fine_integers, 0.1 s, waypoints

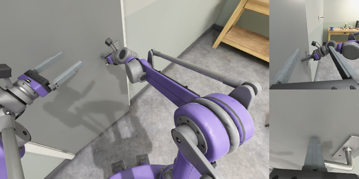R 608 16 1046, 72 48 -50, 55 -83 0, 0. L 381 115 1252, 70 -71 -7, -71 -70 5, 80. Camera 26 -18 1550, 53 -14 -84, -25 -97 0
60808,1629,104576,-23937,-7167,-13742,0,38114,11540,125177,18288,-7124,16696,8000

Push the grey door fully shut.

63204,2868,104590,-23948,-7168,-13729,36,38103,11536,125168,18279,-7128,16694,8000
